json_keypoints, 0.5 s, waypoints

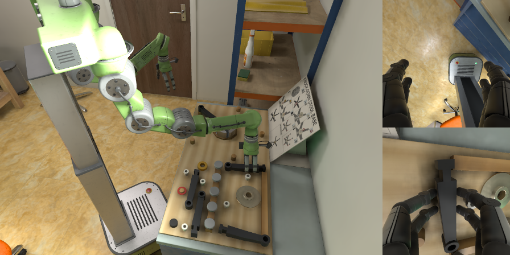R 543 -401 39, -8 -26 -96, -58 -77 26, 31, tips 18 -23 147, 18 24 147, -18 24 146, -18 -23 147. L 427 275 164, 0 0 -100, 0 -100 0, 126, tips 18 74 147, 18 -74 147, -18 -74 147, -18 74 147. Base. Camera -27 -899 991, 33 64 -70, 88 -48 -2
{"right": {"points": [552.2, -369.3, 154.6, 557.8, -381.4, 32.7, 528.4, -420.6, 45.8], "thumb": [18.0, -22.7, 146.9], "index": [18.4, 23.9, 146.7], "middle": [-18.4, 24.1, 146.3], "ring": [-18.4, -23.1, 146.8]}, "left": {"points": [427.1, 274.6, 283.5, 426.9, 201.6, 163.5, 426.9, 347.7, 163.5], "thumb": [18.4, 74.0, 146.6], "index": [18.4, -74.0, 146.6], "middle": [-18.4, -74.0, 146.6], "ring": [-18.4, 74.1, 146.5]}, "base": [0.0, 0.0, 0.000]}

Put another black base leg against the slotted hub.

{"right": {"points": [551.9, -369.1, 154.7, 552.3, -389.5, 35.5, 534.6, -413.0, 43.4], "thumb": [18.0, 8.8, 131.4], "index": [18.4, -18.2, 123.8], "middle": [-18.4, -17.0, 124.5], "ring": [-18.4, 19.3, 123.4]}, "left": {"points": [426.9, 274.6, 283.5, 426.9, 201.6, 163.5, 426.8, 347.7, 163.5], "index": [18.4, -74.1, 146.5], "middle": [-18.4, -74.1, 146.5]}, "base": [-0.1, 0.2, 0.000]}
